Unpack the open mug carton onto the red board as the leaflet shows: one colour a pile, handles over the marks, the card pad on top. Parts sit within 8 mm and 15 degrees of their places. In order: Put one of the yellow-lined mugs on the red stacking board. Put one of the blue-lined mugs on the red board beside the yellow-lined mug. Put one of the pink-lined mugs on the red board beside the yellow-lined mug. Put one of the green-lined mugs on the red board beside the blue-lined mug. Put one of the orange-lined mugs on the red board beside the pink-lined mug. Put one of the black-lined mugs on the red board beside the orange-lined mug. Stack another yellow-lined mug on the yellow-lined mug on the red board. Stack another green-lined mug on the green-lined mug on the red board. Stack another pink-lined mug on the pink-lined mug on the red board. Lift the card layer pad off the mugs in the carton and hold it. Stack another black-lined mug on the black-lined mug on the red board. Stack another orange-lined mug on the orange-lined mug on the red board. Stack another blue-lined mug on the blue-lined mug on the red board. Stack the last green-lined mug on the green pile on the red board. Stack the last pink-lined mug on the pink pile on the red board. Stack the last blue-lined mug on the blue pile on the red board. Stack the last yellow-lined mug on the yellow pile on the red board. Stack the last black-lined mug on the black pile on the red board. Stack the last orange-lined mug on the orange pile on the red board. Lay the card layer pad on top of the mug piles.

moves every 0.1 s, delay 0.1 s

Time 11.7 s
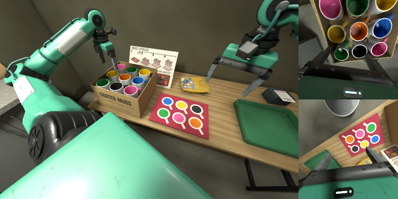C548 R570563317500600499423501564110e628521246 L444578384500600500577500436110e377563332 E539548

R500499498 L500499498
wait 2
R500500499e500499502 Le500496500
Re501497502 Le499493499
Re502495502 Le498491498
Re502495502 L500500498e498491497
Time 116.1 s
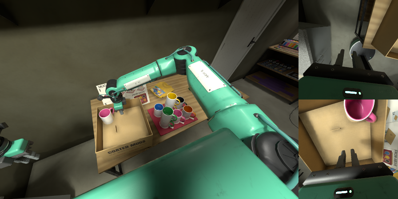C548 R455643345501600500470501595017e542555355 L376626273500600500593500538026e346550187 E478548

R483500499500481500500
R483500499500480501500
R482499499500480501500
R483499500500481500500
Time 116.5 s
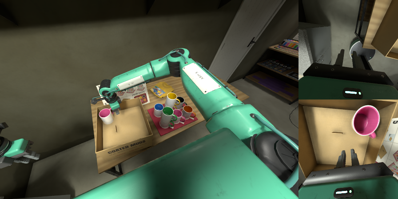C548 R447644345501600499444501583017e535557353 L376626273500600500593500538026e346550187 E478548

R482499500501481500500
R483499500501481500500
R483499499500480500500
R483500499500481501500
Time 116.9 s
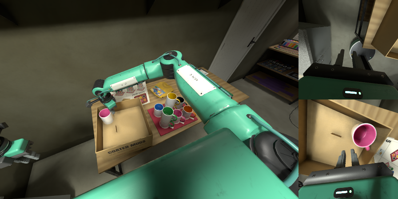C548 R439644345501600500423501563017e528559351 L376626273500600500593500538026e346550187 E478548

R484500500500482501500
R485499500500483500500
R491499499500489500500
hold
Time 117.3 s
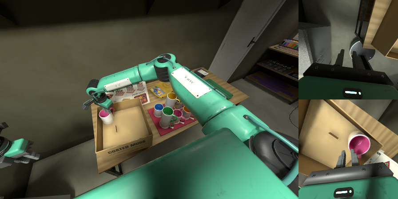C548 R432644345501600500409501541017e521561349 L376626273500600500593500538026e346550187 E478548

hold
hold
hold
hold
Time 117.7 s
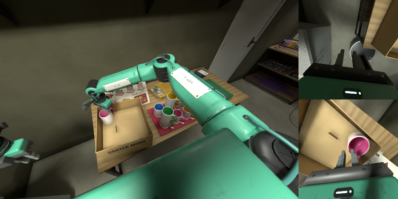C548 R432644345501600500408501540017e521561348 L376626273500600500593500538026e346550187 E478548

R501498500
R502498500
hold
hold
hold
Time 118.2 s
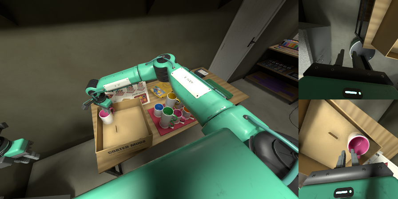C548 R432644345501600500408501540017e521561348 L376626273500600500593500538026e346550187 E478548

R501510500
R500520500501501501500
R500526499
R501526499
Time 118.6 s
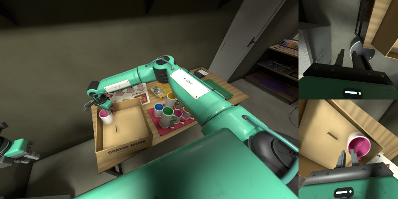C548 R432648346501600500409500541017e520563348 L376626273500600500593500538026e346550187 E478548

R501522499
R501515499
R502507500
R502502500
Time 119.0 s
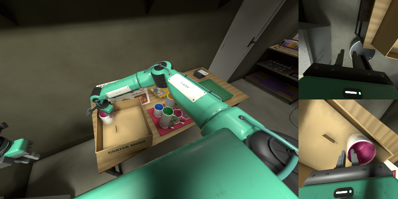C548 R432657345500600500409500541017e519569347 L376626273500600500593500538026e346550187 E478548

hold
R501499499500500500483
hold
hold
